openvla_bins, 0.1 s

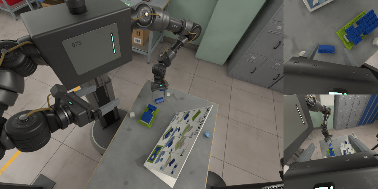R -126 2 466, 63 -39 67, 78 37 -51, 110. L 128 21 1030, 7 87 49, -97 16 -15, 78. Base. Camera 1715, 3 -57 -82

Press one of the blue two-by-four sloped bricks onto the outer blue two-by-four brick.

128 128 128 128 128 128 255 129 129 132 128 124 123 180 128 128 128
